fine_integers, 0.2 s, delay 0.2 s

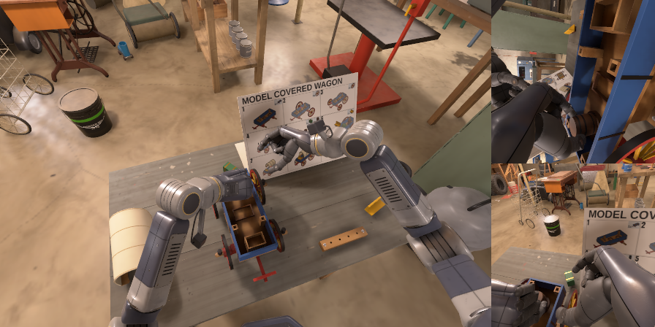R 576 -3 220, -11 67 -74, 99 15 -1, 41, tips 15 8 124, 15 85 125, 6 44 74, -10 40 66, -22 39 60. L 547 85 142, 64 -6 -77, 9 100 0, 17, tips 14 -23 124, 15 -65 125, 7 -45 63, -10 -42 56, -22 -42 51. Base. Camera 204 122 731, 57 -10 -81, -16 -99 2
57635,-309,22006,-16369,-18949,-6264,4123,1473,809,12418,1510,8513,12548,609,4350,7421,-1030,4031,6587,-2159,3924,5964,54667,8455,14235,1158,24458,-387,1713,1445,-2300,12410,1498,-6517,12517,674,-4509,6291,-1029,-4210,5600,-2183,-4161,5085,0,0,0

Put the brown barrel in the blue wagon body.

57669,-320,21989,-16366,-18944,-6268,4105,1469,838,12419,1514,8534,12569,611,4360,7397,-1042,4048,6556,-2101,3935,5905,54696,8455,14179,1156,24463,-395,2509,1410,-1700,12437,1481,-7137,12552,673,-4513,6287,-1053,-4207,5587,-2139,-4163,5072,-14,-17,2
